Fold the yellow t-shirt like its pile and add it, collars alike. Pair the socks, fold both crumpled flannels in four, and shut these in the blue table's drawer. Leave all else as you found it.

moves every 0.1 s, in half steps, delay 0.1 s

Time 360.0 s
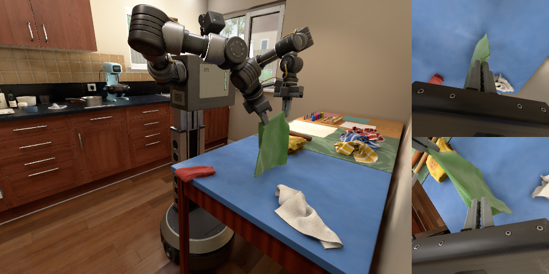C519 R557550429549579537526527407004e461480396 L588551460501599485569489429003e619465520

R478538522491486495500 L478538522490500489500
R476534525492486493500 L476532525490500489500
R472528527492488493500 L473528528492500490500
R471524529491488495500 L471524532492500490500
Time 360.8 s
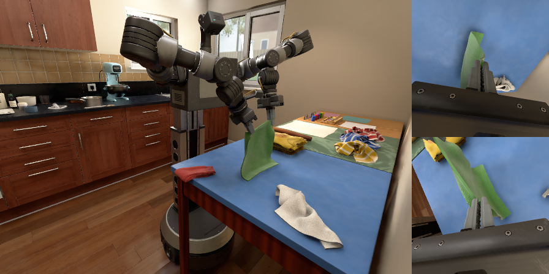C519 R546562440549579537543515411004e456486394 L577563471513595473567471432003e616469514

R468526530495492497500e488510497 L469526532499500497500
R468528530e492512498 L469530532e479506473
R468530530498496499500e490516497 L471530532503500502500
R470532531 L471530532503500502500
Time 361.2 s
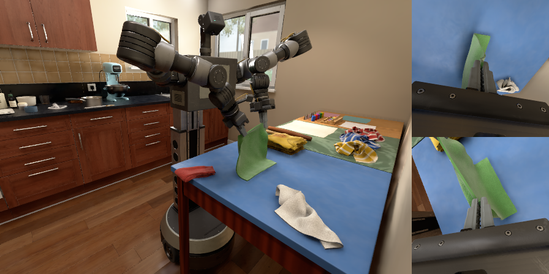C519 R540567446550579537546512412004e455489394 L571568477514595473567471432003e611470508

R470532531498496499500 L470532531504500505500
R470532531 L470532531504500505500
R470532531500502500500 L471532532508500507500
R471532529503506502500 L472532530508500510500
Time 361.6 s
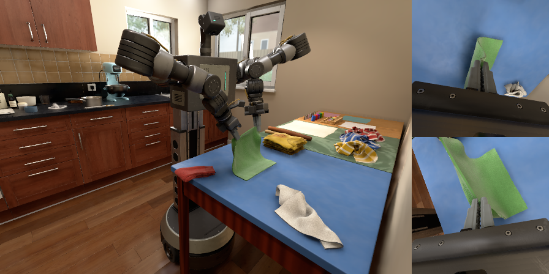C519 R535574452550579537547511412004e454494393 L565575483511597476568476431003e608475504

R475528527504508505500 L475528527510500511500
R478526522504506505500 L479524523508500510500
R482520517502506504500 L485518517508500507500
R487514513503504502500 L487514513506500506500
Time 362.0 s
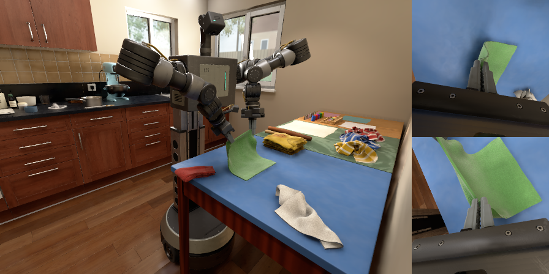C519 R530579456549579536542515410004e453499392 L561580487505598482569484430003e610480502

hold
hold
R500500500
hold
hold
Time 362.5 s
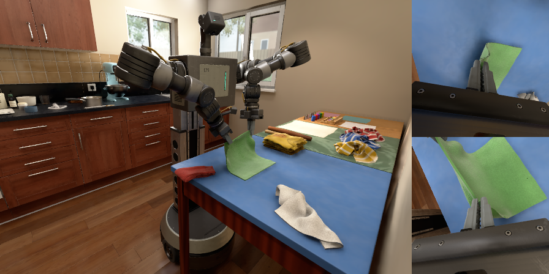C519 R529580457549579537541516410004e453500392 L560581488503599483569486429003e610481502

R506500494502506504500 L505502496504500505500
R513500487505510508500 L512502488510500511500
R521502480507516511500e521482501 L521502480516500517500
R526502476511522513500 L528502477520500521500
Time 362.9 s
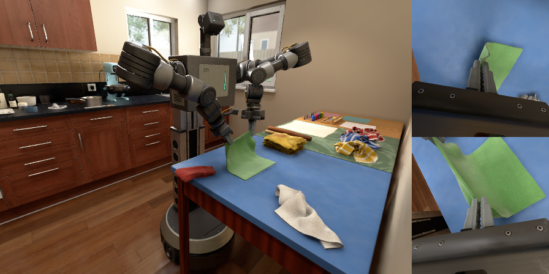C519 R531580455548580536535520409004e455499392 L562581486498599489570494429003e616484507

R527504474513526517500 L529504475520500524500
R524506475513528517500 L525506478520500524500
R522506476512528519500 L522504476517500522500
R518508478512528519500 L520506479518500520500
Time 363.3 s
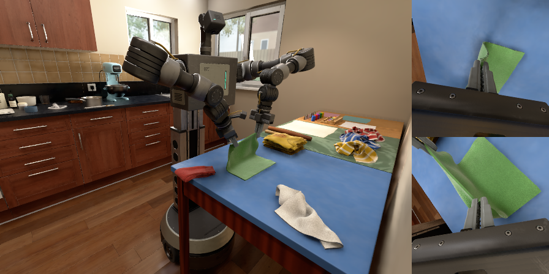C519 R536581450546582535515531406004e459497392 L567582482482598502569514429003e624488514

R520510479510528518500 L521508480518500520500
R521510480510526518500 L520512482518500520500
R520512482510526518500 L520512482516500519500
R519514481510528518500 L519514481517500518500
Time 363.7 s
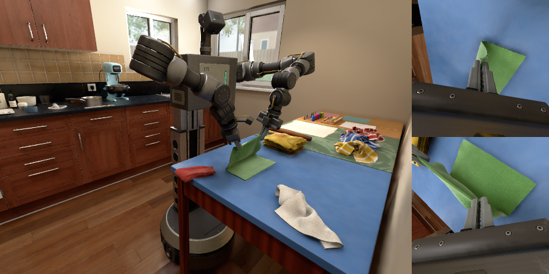C519 R540583446541585533494539408004e465496393 L571584478469594514566532432003e625493515

R519518481507528519500e534496506 L519516481516500517500
R520522479506528518500e537496508 L519520481516500517500e485518479
R520524479505528519500 L519522481516500517500
R520526479505528519500 L521524480514500515500
